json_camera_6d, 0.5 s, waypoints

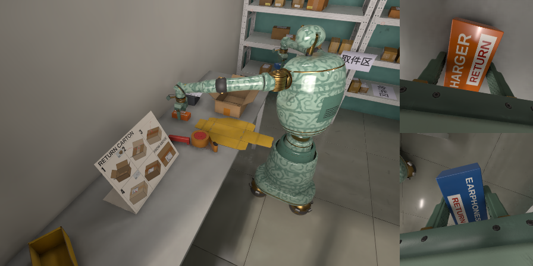R 717 -600 2118, 0 78 63, -13 -63 77, 54. L -126 -124 1649, 0 76 65, 38 -60 71, 68. Base. Camera 1725, 0 -77 -63
{"right": {"position": [0.717, -0.600, 2.118], "rotation": [-0.991, 0.083, -0.103, -0.132, -0.626, 0.768], "gripper": 0.054}, "left": {"position": [-0.126, -0.124, 1.649], "rotation": [-0.925, -0.248, 0.288, 0.380, -0.596, 0.707], "gripper": 0.068}, "base": [0.000, 0.000, 0.000]}

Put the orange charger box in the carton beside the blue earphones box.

{"right": {"position": [0.717, -0.601, 2.117], "rotation": [-0.991, 0.084, -0.102, -0.132, -0.625, 0.769], "gripper": 0.052}, "left": {"position": [-0.127, -0.124, 1.649], "rotation": [-0.925, -0.249, 0.288, 0.380, -0.596, 0.707], "gripper": 0.062}, "base": [0.000, 0.000, 0.000]}
